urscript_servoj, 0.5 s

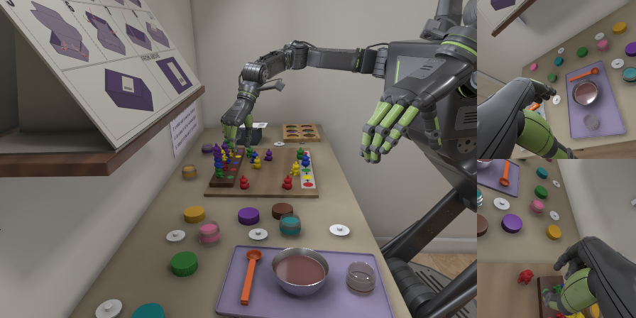R joints 98 30 -101 82 90 -49 13, 588 -63 141, -1 -1 -100, 75 66 -1, 21, tips 15 22 125, 15 73 125, 6 43 74, -10 40 66, -22 39 59. L joints 37 86 -5 118 84 -88 28, 397 400 273, 0 0 -100, -100 0 0, 96, tips 15 12 123, 21 -106 124, 4 -106 125, -13 -107 122, -28 -104 102. Torso joints 349. Base. Camera 714 834 458, -12 -92 -37, -99 15 -6
servoj([1.7157, 0.5156, -1.7614, 1.4341, 1.5722, -0.8502, 0.2347]) # right
rq_move(198) # right
set_thumb([0.015, 0.022, 0.125]) # right
set_index([0.015, 0.073, 0.125]) # right
set_middle([0.006, 0.043, 0.074]) # right
set_ring([-0.010, 0.040, 0.066]) # right
set_little([-0.022, 0.039, 0.059]) # right
servoj([0.6411, 1.5050, -0.0802, 2.0624, 1.4739, -1.5272, 0.4962]) # left
rq_move(0) # left
set_thumb([0.015, 0.012, 0.123]) # left
set_index([0.021, -0.106, 0.124]) # left
set_middle([0.004, -0.106, 0.125]) # left
set_ring([-0.013, -0.107, 0.122]) # left
set_little([-0.028, -0.104, 0.102]) # left
set_torso([0.349])
set_base([0.000, 0.000, 0.0000])

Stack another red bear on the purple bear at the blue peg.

servoj([1.6553, 0.5389, -1.8231, 1.8114, 1.3460, -0.7342, 0.4096]) # right
rq_move(199) # right
set_thumb([0.015, 0.021, 0.125]) # right
set_ring([-0.010, 0.040, 0.065]) # right
set_little([-0.021, 0.039, 0.059]) # right
servoj([0.6286, 1.5070, -0.0730, 2.0631, 1.4729, -1.5222, 0.4963]) # left
